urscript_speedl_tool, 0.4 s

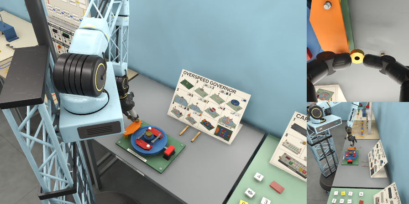R -136 1050 1075, 13 98 13, -69 0 72, 17, tips 0 -22 158, 30 102 174, 0 18 160, -30 95 176. Base. Camera 1151, 0 66 75, 100 0 0

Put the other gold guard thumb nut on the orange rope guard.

speedl(in_tool([0.109, -0.090, -0.008, 0.01, 0.00, 0.04]), a=5)
rq_move(251)
set_thumb([0.000, 0.000, 0.000])
set_index([0.000, 0.000, 0.000])
set_middle([0.000, 0.000, 0.000])
set_ring([0.000, 0.000, 0.000])
set_base([0.000, 0.000, 0.000])
